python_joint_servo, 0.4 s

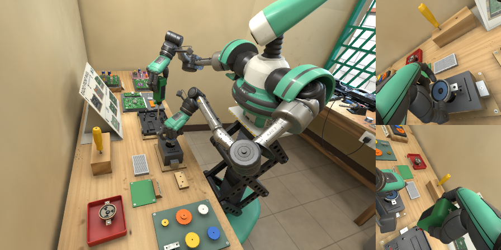R joints 56 56 -32 125 72 -86 19, 449 -163 285, 0 0 -100, 82 57 0, 36, tips 16 19 124, 23 70 125, 7 70 125, -10 43 56, -22 42 51. L joints 60 18 -77 113 21 -110 90, 420 -14 108, -1 5 -100, -96 -27 0, 28, tips 16 -17 108, 16 -77 109, 6 -45 63, -10 -43 56, -22 -42 51. Torso joints 266. Base. Camera 634 612 630, -34 -76 -55, -93 34 12
right.servo_j([0.983, 0.974, -0.553, 2.181, 1.255, -1.509, 0.327])
right.gripper.move(0.036)
right.move_thumb(0.016, 0.019, 0.124)
right.move_index(0.023, 0.070, 0.125)
right.move_middle(0.007, 0.070, 0.125)
right.move_ring(-0.010, 0.043, 0.056)
right.move_little(-0.022, 0.042, 0.051)
left.servo_j([1.048, 0.317, -1.338, 1.973, 0.358, -1.924, 1.578])
left.gripper.move(0.028)
left.move_thumb(0.016, -0.017, 0.108)
left.move_index(0.016, -0.077, 0.109)
left.move_middle(0.006, -0.045, 0.063)
left.move_ring(-0.010, -0.043, 0.056)
left.move_little(-0.022, -0.042, 0.051)
torso.move(0.266)
base.move(0.000, 0.000, 0.000)

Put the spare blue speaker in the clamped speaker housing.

right.servo_j([0.985, 0.974, -0.552, 2.181, 1.257, -1.511, 0.328])
right.gripper.move(0.021)
right.move_thumb(0.019, 0.056, 0.111)
right.move_index(0.022, 0.051, 0.119)
right.move_middle(0.006, 0.053, 0.118)
right.move_ring(-0.011, 0.042, 0.056)
left.servo_j([1.039, 0.322, -1.343, 1.969, 0.351, -1.911, 1.580])
left.gripper.move(0.013)
left.move_thumb(0.017, -0.028, 0.105)
left.move_index(0.018, -0.065, 0.104)
left.move_ring(-0.011, -0.043, 0.055)
left.move_little(-0.021, -0.041, 0.051)
